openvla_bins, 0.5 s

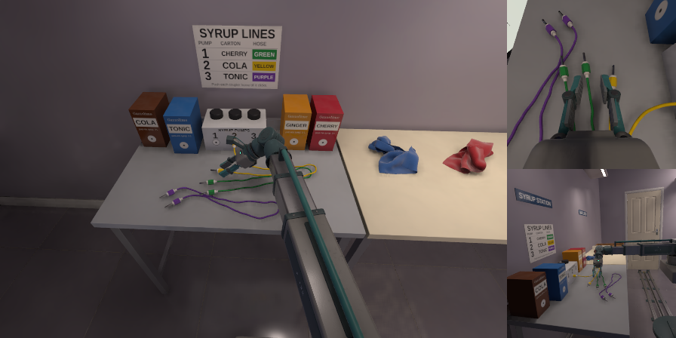R -113 2 905, -77 44 47, -2 -74 67, 30. Base. Head 2 44. Camera 1523, 0 -72 -70

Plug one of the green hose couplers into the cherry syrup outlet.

125 132 130 122 123 120 81 128 128 128 128 128
